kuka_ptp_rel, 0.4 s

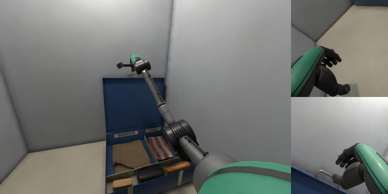R joints 72 36 -12 75 -1 -48 25, 698 -490 640, 78 -39 -50, 44 -23 87, 24, tips 15 27 124, 21 66 125, 4 66 125, -13 67 122, -28 69 109. L joints 9 33 -5 108 50 -66 -21, 493 227 135, 11 -7 -99, -82 56 -13, 62, tips 15 -8 124, 21 -85 126, 4 -86 125, -13 -86 122, -28 -88 109. Torso joints 315. Base. Head -42 14. Camera 97 -64 658, 71 -65 -29, -67 -74 4

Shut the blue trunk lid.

R: PTP_REL {A1 0.06, A2 -0.05, A3 -0.04, A4 -0.18, A5 -0.03, A6 0.10, A7 0.00}
R: GRIP(24.6)
L: PTP_REL {A1 0.10, A2 -0.03, A3 -0.06, A4 -0.11, A5 -0.02, A6 -0.01, A7 -0.02}
L: GRIP(62.6)
SET_base({forward 12.1, left -5.7, turn_left 1.16})
